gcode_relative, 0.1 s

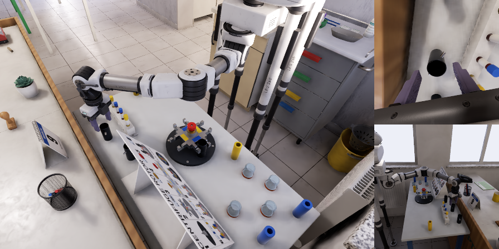R 804 -231 99, 0 0 -100, -96 -28 0, 60. Base. Camera 1035 432 774, -51 -44 -74, -68 74 2

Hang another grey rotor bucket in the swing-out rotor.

G91 G1 X0.1 Y0.0 Z-5.3
